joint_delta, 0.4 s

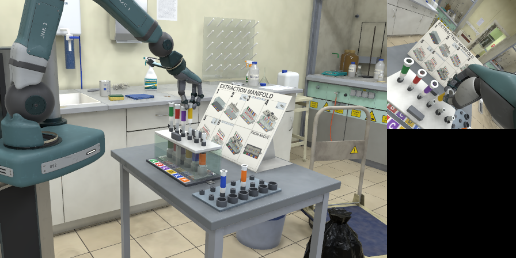R joints -63 7 121 12 1, 279 457 236, 2 5 -100, 47 88 6, 6, tips 15 35 124, 24 55 125, 6 57 125. Torso joints 670. Base. Camera 827 -632 464, -43 87 -25, 89 45 3

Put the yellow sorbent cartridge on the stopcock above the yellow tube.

R499514500493496494t502514495i498493497m500493497 B500500500
